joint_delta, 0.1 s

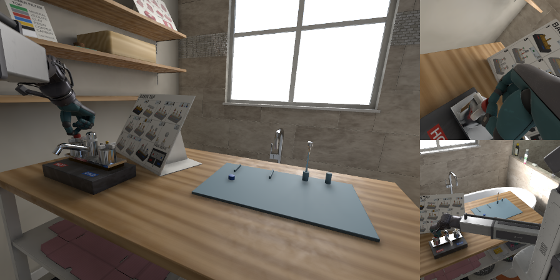R joints -53 88 169 -17 -54 31, 525 588 120, 0 2 -100, 88 48 0, 0, tips 17 42 99, 21 51 99, 7 32 72, -8 28 66, -17 31 57. Torso joints 705. Base. Camera 201 -141 273, 83 52 -22, 54 -84 3

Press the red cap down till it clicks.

R500501500500500500500t504520489i504484488m500501498r500500498l500500500 T499
